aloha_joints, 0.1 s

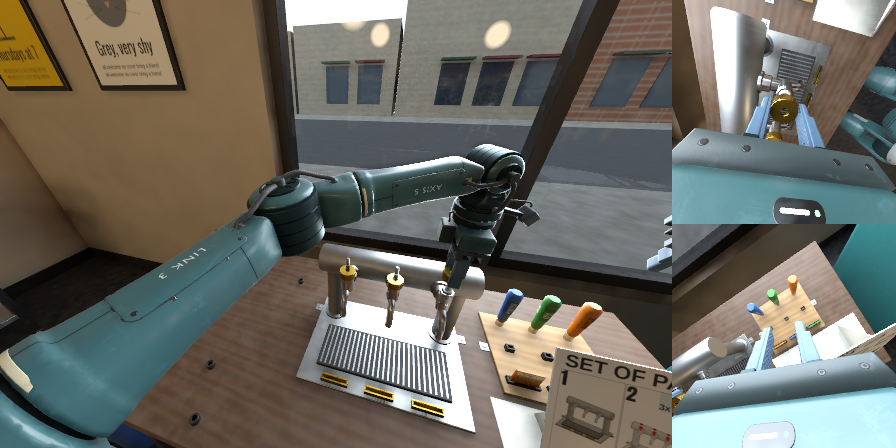R joints 125 72 -107 107 -101 84 54, 498 -404 380, 49 -18 -85, -34 -94 1, 31. L joints 97 -11 -84 54 -88 98 -25, 494 -110 301, 2 0 -100, -100 1 -2, 35. Torso joints 415. Base. Head 15 30. Camera 116 24 607, 83 23 -51, 26 -96 0
[1.691, -0.187, -1.465, 0.945, -1.540, 1.702, -0.444, 0.32, 2.178, 1.258, -1.872, 1.872, -1.760, 1.464, 0.937, 0.28, 0.415, 0.000, 0.000, 0.000, 0.267, 0.531]

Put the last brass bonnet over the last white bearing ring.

[1.669, -0.181, -1.478, 0.961, -1.550, 1.681, -0.438, 0.22, 2.178, 1.258, -1.872, 1.872, -1.760, 1.464, 0.937, 0.28, 0.415, 0.000, 0.000, 0.000, 0.267, 0.531]
